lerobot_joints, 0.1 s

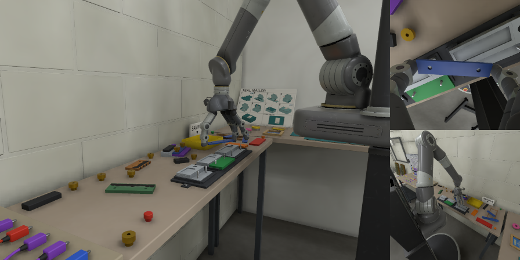R joints -54 25 -40 129 18 40 89, 448 127 880, 0 0 -100, -29 -96 0, 123, tips 0 -75 176, 30 112 167, 0 71 178, -30 110 168. Torso joints 737. Base. Camera -129 963 1085, 64 -75 -17, -76 -65 1
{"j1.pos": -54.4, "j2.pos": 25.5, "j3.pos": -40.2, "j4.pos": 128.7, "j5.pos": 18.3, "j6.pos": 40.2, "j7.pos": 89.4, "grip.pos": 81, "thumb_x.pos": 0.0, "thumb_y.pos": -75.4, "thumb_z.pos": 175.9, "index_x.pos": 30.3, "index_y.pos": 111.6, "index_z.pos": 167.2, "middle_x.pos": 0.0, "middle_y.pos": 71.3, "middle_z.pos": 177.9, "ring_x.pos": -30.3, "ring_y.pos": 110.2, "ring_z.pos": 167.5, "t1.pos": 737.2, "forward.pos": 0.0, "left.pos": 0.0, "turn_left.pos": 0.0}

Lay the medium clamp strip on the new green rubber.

{"j1.pos": -59.1, "j2.pos": 23.0, "j3.pos": -36.3, "j4.pos": 130.8, "j5.pos": 15.3, "j6.pos": 38.1, "j7.pos": 85.5, "grip.pos": 71, "thumb_x.pos": 0.0, "thumb_y.pos": -73.0, "thumb_z.pos": 176.7, "index_x.pos": 30.3, "index_y.pos": 111.5, "index_z.pos": 167.3, "middle_x.pos": 0.0, "middle_y.pos": 66.6, "middle_z.pos": 178.9, "ring_x.pos": -30.3, "ring_y.pos": 110.6, "ring_z.pos": 167.6, "t1.pos": 737.2, "forward.pos": 0.0, "left.pos": 0.0, "turn_left.pos": 0.0}
